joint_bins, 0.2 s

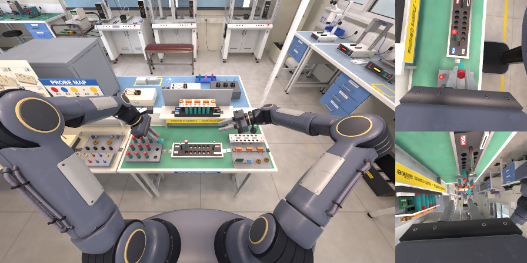R joints 31 45 29 86 30 64 -115, 524 -116 170, 0 92 -39, -100 0 0, 32. L joints -3 26 -14 96 13 60 74, 472 202 151, 0 -43 -90, -100 0 0, 17. Torso joints 537. Base. Head 0 50. Camera 50 -1 696, 64 0 -77, 0 -100 0

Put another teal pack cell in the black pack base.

131 127 141 152 144 111 118 75 154 127 142 133 168 144 95 0 128 128 128 128 128 128
